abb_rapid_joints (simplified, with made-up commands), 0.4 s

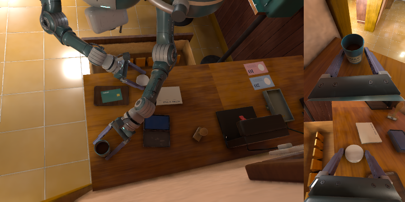R joints 31 1 -68 84 -118 48 -41, 224 208 916, -10 81 -57, 99 13 0, 70. L joints 40 19 -27 56 65 -40 138, 562 131 937, 68 -48 -55, -58 -82 0, 64. Torso joints 630. Camera 630 211 1667, -39 7 -92, -21 96 17
T_ROB_R: MoveAbsJ [31.2,1.0,-68.5,84.0,-118.3,48.3,-40.8], v10, fine, tool0;
T_ROB_R: g_MoveTo 70.0;
T_ROB_L: MoveAbsJ [40.3,18.9,-26.6,55.7,64.6,-40.2,138.3], v10, fine, tool0;
T_ROB_L: g_MoveTo 64.0;
Set_torso [630.0];

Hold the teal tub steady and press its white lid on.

T_ROB_R: g_MoveTo 66.0;
T_ROB_L: MoveAbsJ [40.1,19.1,-26.6,56.1,64.6,-40.3,138.4], v10, fine, tool0;
T_ROB_L: g_MoveTo 60.0;
